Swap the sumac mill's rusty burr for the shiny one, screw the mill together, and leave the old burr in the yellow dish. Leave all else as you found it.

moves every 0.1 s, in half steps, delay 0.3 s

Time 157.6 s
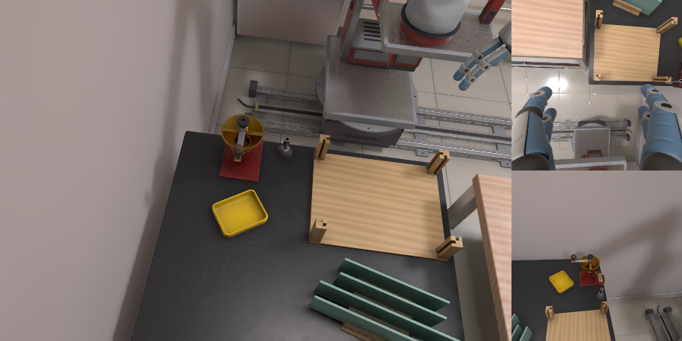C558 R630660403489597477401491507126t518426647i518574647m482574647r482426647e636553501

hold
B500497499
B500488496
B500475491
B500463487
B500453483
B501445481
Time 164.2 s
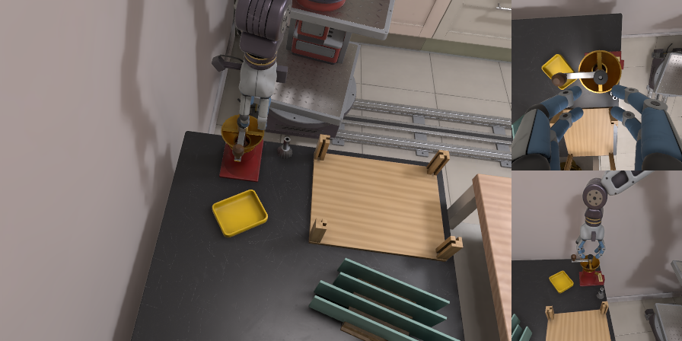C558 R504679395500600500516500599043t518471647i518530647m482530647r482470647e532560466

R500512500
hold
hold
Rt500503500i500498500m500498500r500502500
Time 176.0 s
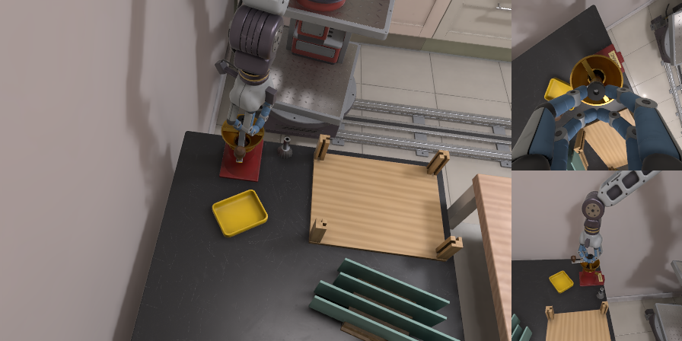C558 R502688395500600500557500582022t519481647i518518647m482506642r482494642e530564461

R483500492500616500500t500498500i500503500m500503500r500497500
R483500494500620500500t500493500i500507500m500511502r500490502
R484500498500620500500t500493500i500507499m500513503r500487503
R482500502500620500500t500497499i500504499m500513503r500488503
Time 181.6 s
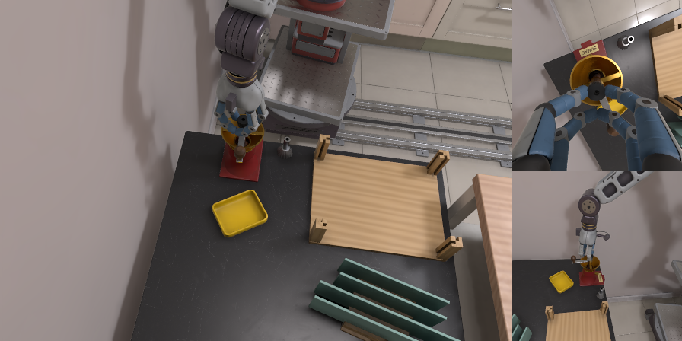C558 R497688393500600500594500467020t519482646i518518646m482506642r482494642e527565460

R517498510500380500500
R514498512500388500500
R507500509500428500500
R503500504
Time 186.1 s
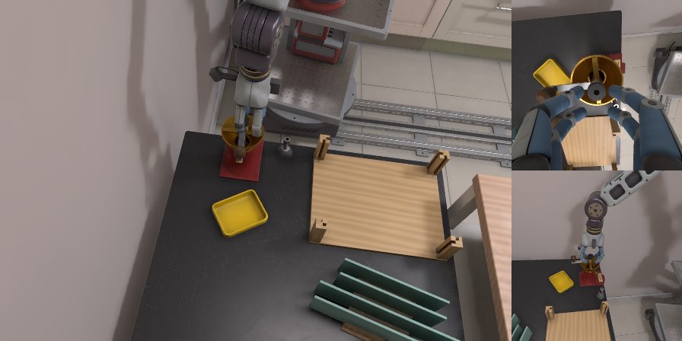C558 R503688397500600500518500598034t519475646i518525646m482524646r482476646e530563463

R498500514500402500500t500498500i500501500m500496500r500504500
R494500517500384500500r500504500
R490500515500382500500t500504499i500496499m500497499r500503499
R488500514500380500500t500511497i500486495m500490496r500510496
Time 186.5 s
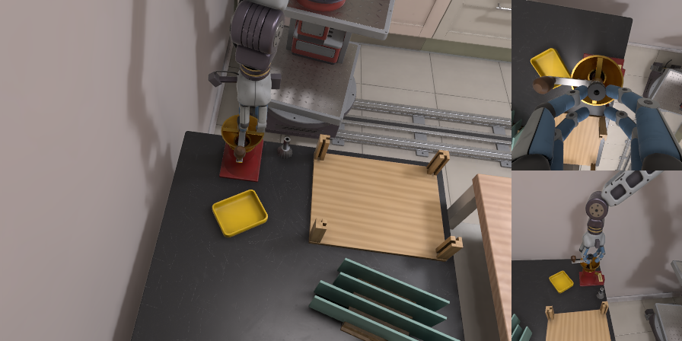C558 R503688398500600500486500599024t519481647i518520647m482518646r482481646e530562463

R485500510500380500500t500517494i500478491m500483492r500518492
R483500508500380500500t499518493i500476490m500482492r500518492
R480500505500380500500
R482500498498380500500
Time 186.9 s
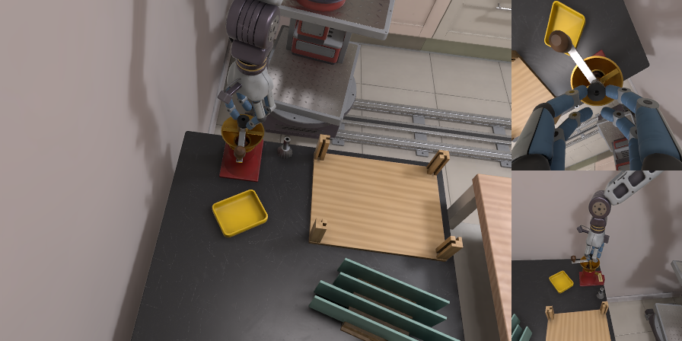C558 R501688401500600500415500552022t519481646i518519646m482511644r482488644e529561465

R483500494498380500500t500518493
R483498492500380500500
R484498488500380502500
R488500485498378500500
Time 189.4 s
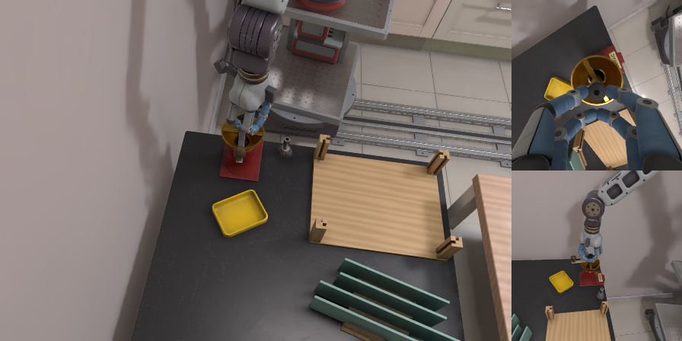C558 R502688395500600500555500583021t519482646i518519646m482505642r482494642e530563462

R495500495500558500500t500500499i500500499m500501500r500499500
R489500489500598500500t500500499i500501500m500501500r500499500
R483502490500618498500t500496499i500505499m500505500r500495500
R481500494500620500500t500494500i500507500m500513503r500488503
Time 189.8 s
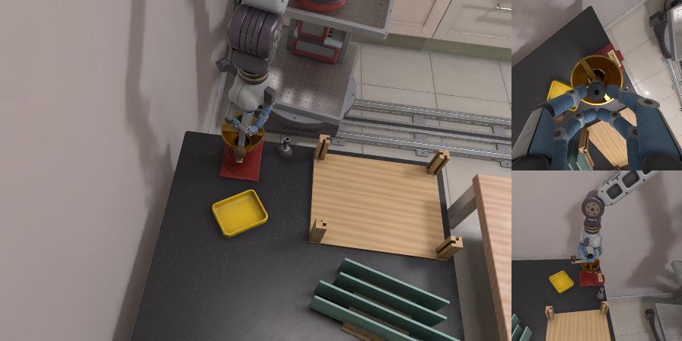C558 R502688395500600500565500576025t519479647i518521647m482507642r482492642e530564462

R482500500502620500500t500495500i500505500m500514503r500487503
R484500502500620500500t500499500i500501500m500512503r500489503
R483500506500620500500i500499500m500507502r500493502
R483500510500620500500t499501500m500504501
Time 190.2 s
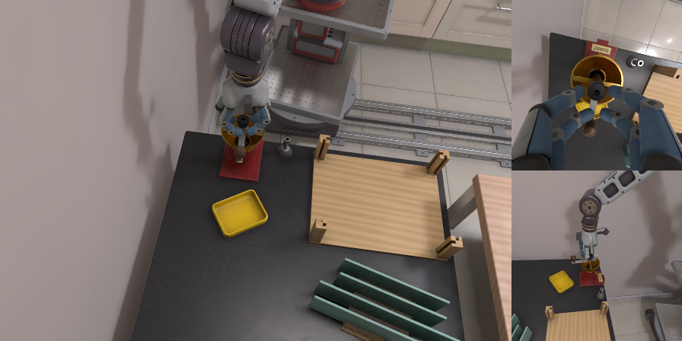C558 R498688393500600500600500500035t519475646i518525646m482514644r482485644e528565461

R485500512500620500500r500497501
R492500515500620500500m500502500
R496500519500620500500
R498500518500620500500
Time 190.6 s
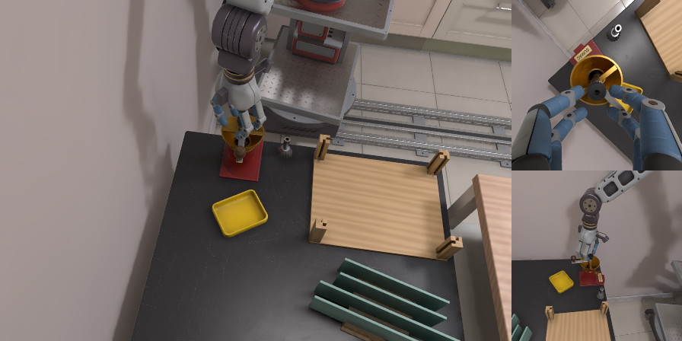C558 R495688395500600500563500422035t519475646i518526646m482523646r482477646e526565461

R502498516500620498500
R506500517502620498500
R510500517502620500500
R512500513500620500500
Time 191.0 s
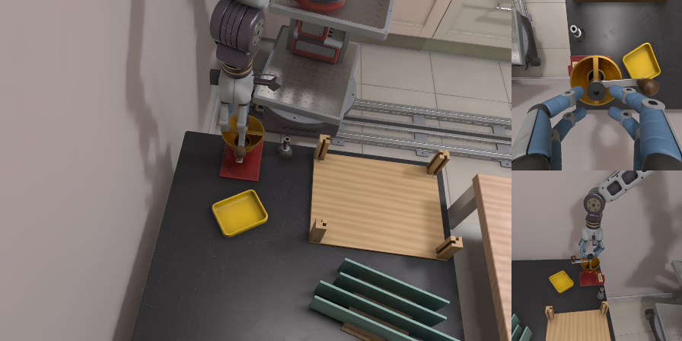C558 R494688398500600500479500402035t518475646i518525646m482525646r482475646e526564463

R515500510500620500500
R517500506500620500500
R518500502502620500500
R518500498502620500500
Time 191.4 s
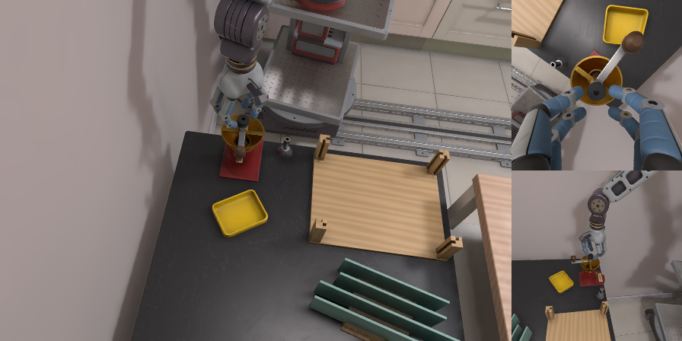C558 R496688402500600500410500456035t518475646i518525646m482525646r482475646e527562465

R517502494500620500500
R517500490500620500500
R512500486500620500500
R510500485500620500500
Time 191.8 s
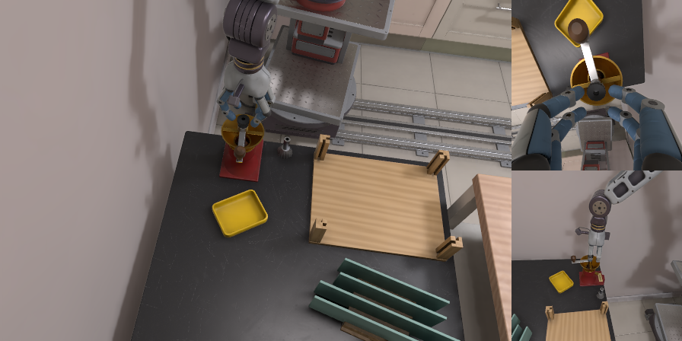C558 R500688402500600500409500542035t518475646i518525646m482525646r482475646e529561466

R506500483500620500500
R504500483500612500500
R501500490500570500500
R499500496500526500500
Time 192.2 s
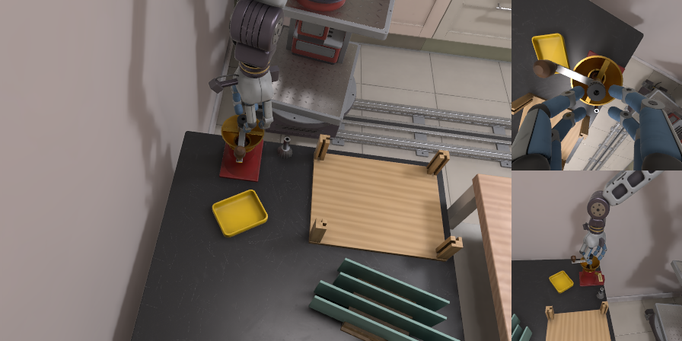C558 R503688399500600500476500597035t518475646i518525646m482525646r482475646e530562464

hold
hold
R500498502500498500500t500501500m500499500r500501500
R500500502500496500500t500504500i500496500m500496500r500505500
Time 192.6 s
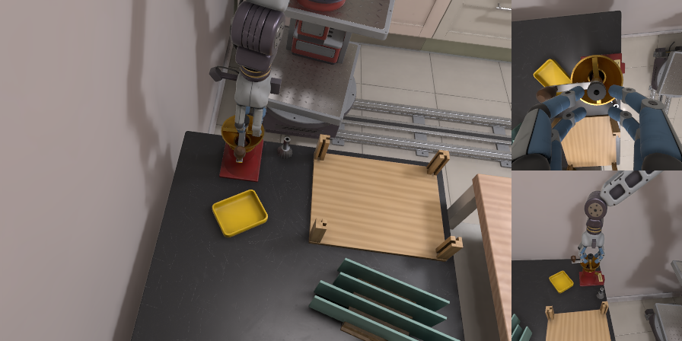C558 R503688397500600500518500598035t518475646i518525646m482525646r482475646e530563463

R500500502500492500500t500508500i500492500m500492500r500508500
R500500502500480500500t500510500i500489500m500490500r500511500
R499500508500442500500t500510500i500489500m500490500r500505500
R498500516500402500500t500498500i500501500m500496500r500505500
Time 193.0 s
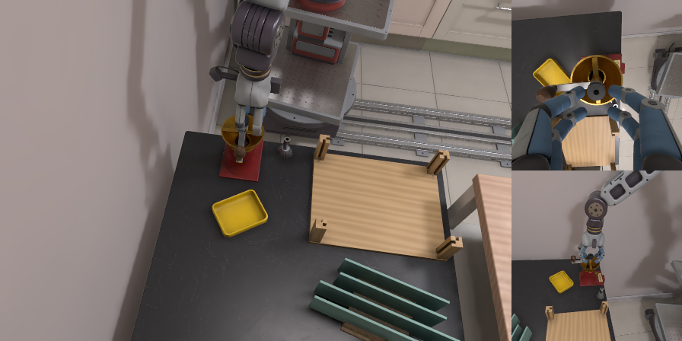C558 R503688397500600500516500599031t518477646i518524646m482523646r482478647e530562463

R494500519500384500500m500496500r500504500
R490502515500380500500t500509497i500490496m500494498r500508497
R487500512500380500500t500516495i500480493m500486494r500515493
R485500510500380500500t500520493i500474490m500480490r500520490
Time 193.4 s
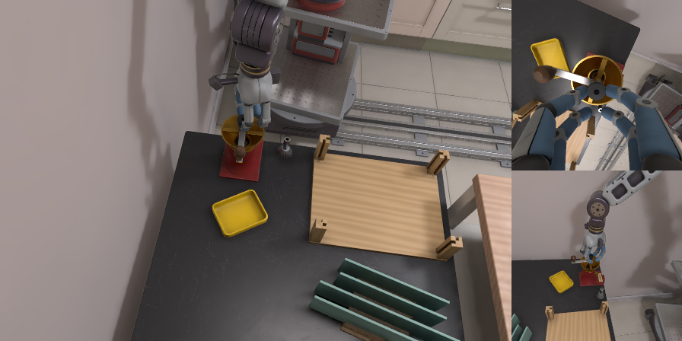C558 R503687399500600500465500594025t518480648i518520647m482514646r482485647e530562464

R483500506500380500500i500474489m500485492
R480500503500380500500
R482500498500380500500r500512494
R481500496500380500500
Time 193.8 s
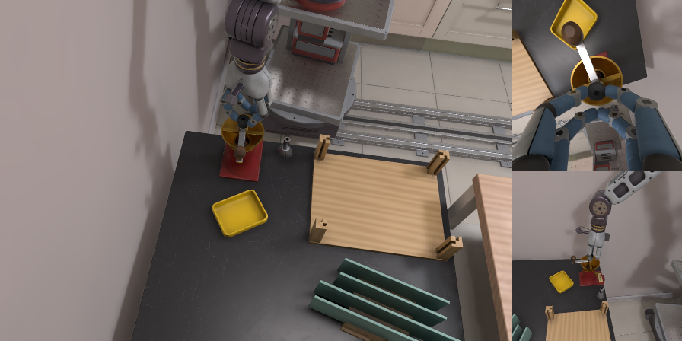C558 R500688402500600500405500532020t518482647i518518646m482506643r482495643e529561466

R485500492500380500500
R486500488498380500500
R490500485498380500500
R492498483500380500500
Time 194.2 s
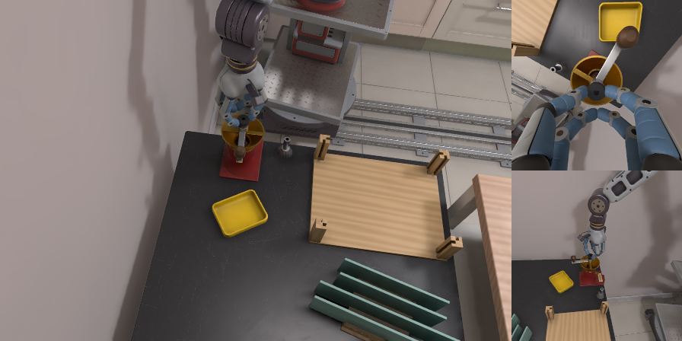C558 R496688401500600500416500446020t518482647i518518646m482506643r482495643e527562465

R495498480500378500500
R502500482498378500500
R506500483498380500500
R508500483500380500500
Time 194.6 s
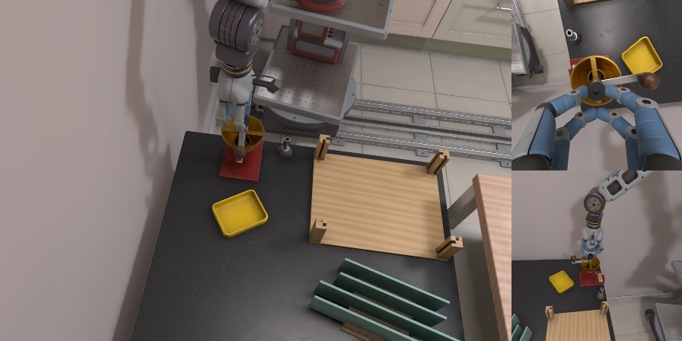C558 R494688398500600500489500401020t518482647i518518646m482506643r482495643e526563464

R512500486500380500500
R515500490498380500500
R517500494498380500500
R518500496500380500500
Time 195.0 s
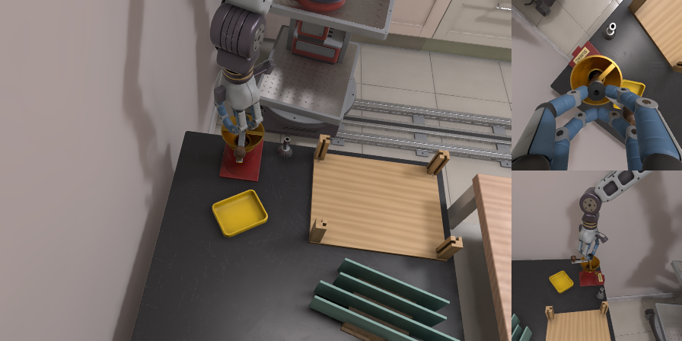C558 R495688394500600500571500430020t518482647i518518646m482506643r482495643e526565461

R518500502500380500500
R519500506498380500500
R517498508498380500500
R513500510500388500500
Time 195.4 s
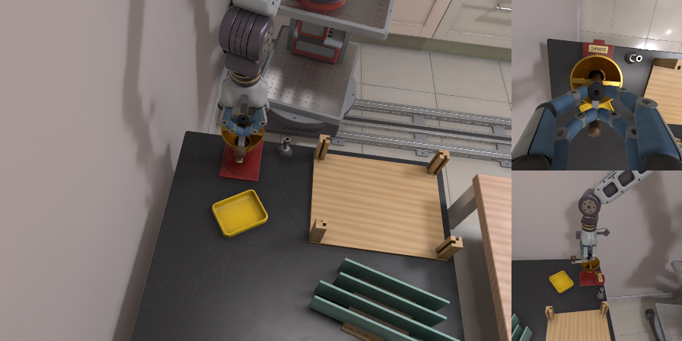C558 R499688393500600500599500511020t518482647i518518646m482506643r482495643e528565460

R507500507500430500500
R503500504500474500500
hold
hold
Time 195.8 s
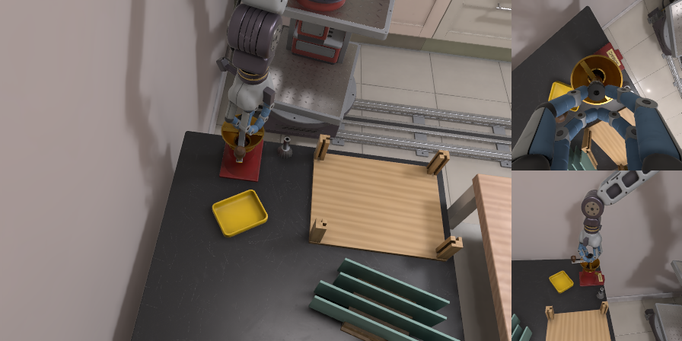C558 R502687395500600500564500577020t518482647i518518646m482506643r482495643e530564462

hold
R500496500
R500490500
R500488500
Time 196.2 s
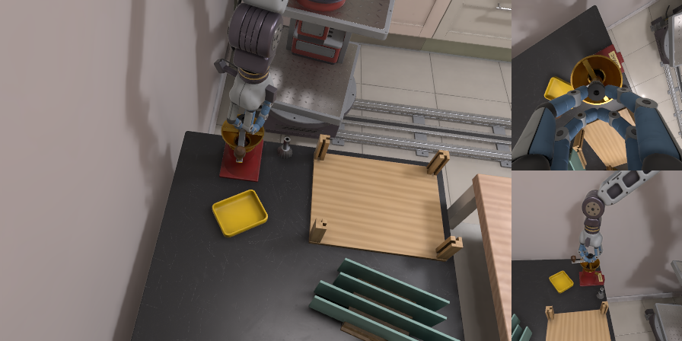C558 R502687395500600500555500584020t518482647i518518646m482506643r482495643e530563462

hold
hold
hold
R498486498500504500500
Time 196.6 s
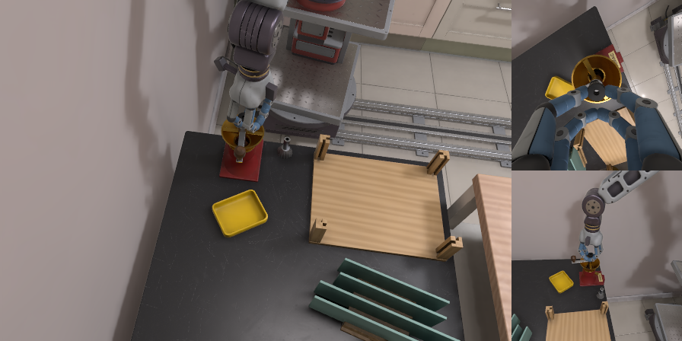C558 R502686395500600500555500583020t518482647i518518646m482506643r482495643e530563463

R495470493500512500500
R483456476500532500500
R468456458500552500500i500476490
R451476438500568500500
R441498423500576500500
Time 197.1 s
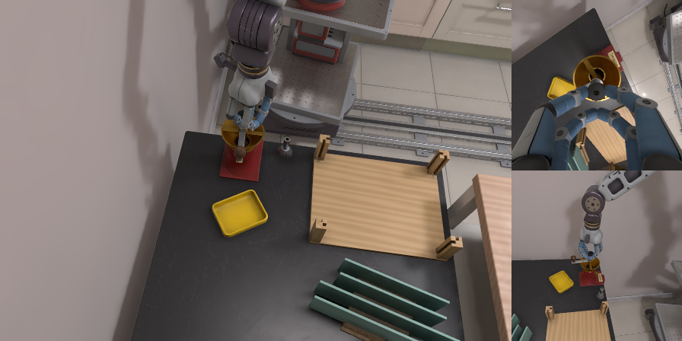C558 R502683394500600500558500581020t518482647i518518646m482506643r482495643e530562464

R437524418500578500500
R437540422500578500500
R442556427500578500500
R447566432500578500500
